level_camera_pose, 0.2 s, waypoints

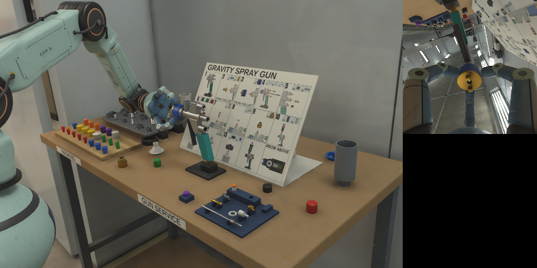R -86 323 1056, 67 0 -74, 50 -74 46, 45, tips 0 -30 133, 26 15 133, -27 15 133. Base. Camera 1268, -2 35 94, 100 7 0
R479581514567500426550426546045t500500500i500500500m500500500 B500500500

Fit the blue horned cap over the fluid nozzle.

R478581514568499426525406524038t500504500i496498500m504498500
